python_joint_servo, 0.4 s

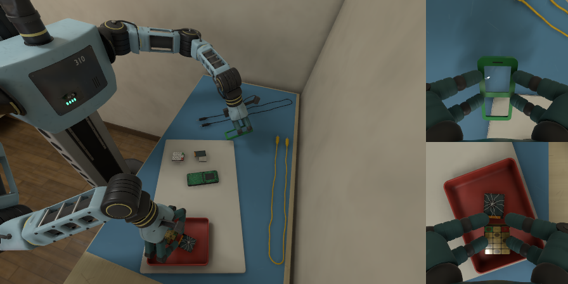R joints 45 35 -38 98 -138 91 -61, 582 -208 44, 40 5 -91, 11 -99 -1, 17, tips 19 -17 109, 19 17 109, -19 20 110, -19 -20 111. L joints 78 47 -80 88 -113 74 -11, 608 246 51, 37 1 -93, 56 -80 22, 34, tips 19 26 111, 19 -25 111, -19 -25 111, -19 26 111. Torso joints 632. Base. Camera 715 -296 614, -26 59 -77, 90 43 3
right.servo_j([0.777, 0.616, -0.663, 1.706, -2.402, 1.590, -1.057])
right.gripper.move(0.017)
right.move_thumb(0.019, -0.017, 0.109)
right.move_index(0.019, 0.017, 0.109)
right.move_middle(-0.019, 0.020, 0.110)
right.move_ring(-0.019, -0.020, 0.111)
left.servo_j([1.356, 0.827, -1.405, 1.539, -1.975, 1.289, -0.184])
left.gripper.move(0.034)
left.move_thumb(0.019, 0.026, 0.111)
left.move_index(0.019, -0.025, 0.111)
left.move_middle(-0.019, -0.025, 0.111)
left.move_ring(-0.019, 0.026, 0.111)
torso.move(0.632)
base.move(0.000, 0.000, 0.000)

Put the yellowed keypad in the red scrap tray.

right.servo_j([0.721, 0.629, -0.655, 1.679, -2.433, 1.529, -1.069])
right.gripper.move(0.036)
right.move_thumb(0.019, -0.029, 0.112)
right.move_index(0.019, 0.029, 0.113)
right.move_middle(-0.019, 0.013, 0.104)
right.move_ring(-0.019, -0.013, 0.104)
left.servo_j([1.357, 0.826, -1.405, 1.540, -1.975, 1.291, -0.183])
left.gripper.move(0.019)
left.move_thumb(0.019, 0.008, 0.101)
left.move_index(0.019, 0.001, 0.089)
left.move_middle(-0.019, 0.002, 0.088)
left.move_ring(-0.019, -0.001, 0.090)
